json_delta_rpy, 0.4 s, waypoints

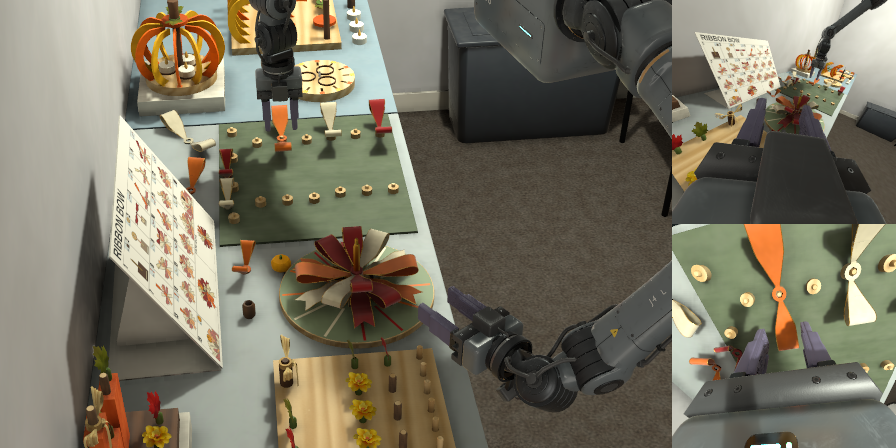R 322 -522 80, 0 0 -100, -97 25 0, 46. L 317 283 221, 33 -95 -1, -95 -33 -1, 49. Base. Camera 838 1339 1255, -26 -76 -60, -94 34 -2

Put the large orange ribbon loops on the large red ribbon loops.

{"right": {"position": {"x": 3.0, "y": 11.7, "z": -39.8}}, "left": {"position": {"x": 0.1, "y": 0.5, "z": 0.2}, "rotation": {"roll": 0.0, "pitch": 0.0, "yaw": -0.1}}}
